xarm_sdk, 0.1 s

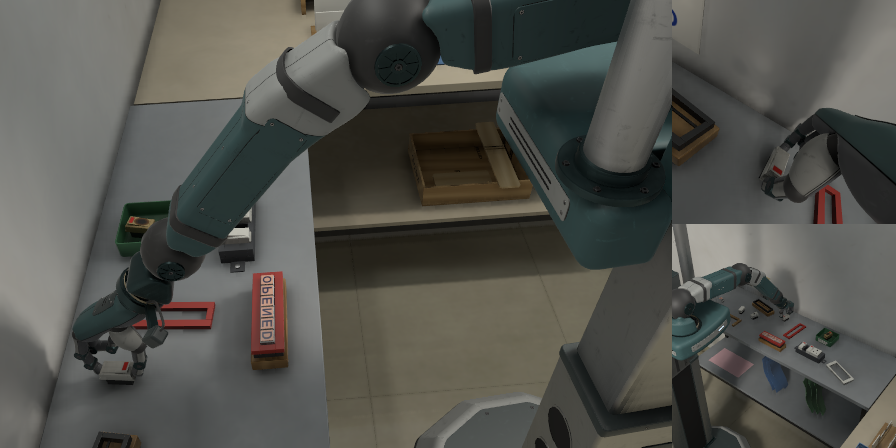R 80 709 31, -13 3 -99, 24 97 0, 25, tips 15 19 124, 16 73 125, 6 44 71. Base. Camera -433 466 779, 70 -10 -71, -16 -99 -2
arm.set_servo_cartesian([80.0, 709.5, 31.0, -179.9, -7.8, 166.3])
arm.set_gripper_position(221)
arm.move_thumb(15.4, 18.5, 124.1)
arm.move_index(15.8, 73.4, 125.2)
arm.move_middle(6.3, 43.6, 70.9)
base.move(0.0, 0.0, 0.0)

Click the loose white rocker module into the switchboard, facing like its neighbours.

arm.set_servo_cartesian([80.0, 709.7, 36.7, -179.9, -7.7, 166.3])
arm.set_gripper_position(89)
arm.move_thumb(16.4, 32.0, 122.1)
arm.move_index(16.7, 59.8, 123.0)
arm.move_middle(6.3, 43.6, 68.7)
base.move(-0.1, 0.0, 0.0)
